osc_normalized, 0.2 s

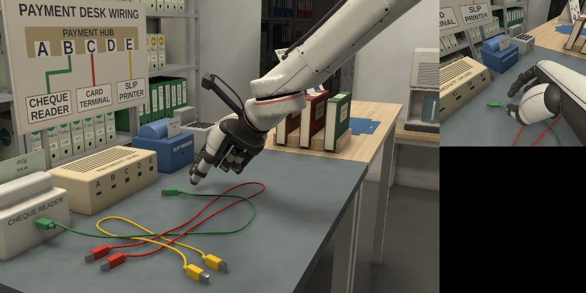R 801 67 914, 46 34 -82, 60 -80 0, 0, tips 20 61 174, 30 98 178, 9 64 89, -14 61 79, -30 59 72. Base. Camera 172 680 1223, 65 -71 -27, -74 -68 0

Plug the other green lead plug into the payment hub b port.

[0.081, 0.061, -0.026, -0.010, -0.009, 0.023, 1.00, 0.000, 0.000, 0.000, 0.000, 0.000, 0.000, 0.000, 0.000, 0.000, 0.000, 0.000, 0.000, 0.000, 0.000, 0.000, 0.000, 0.000, 0.000]
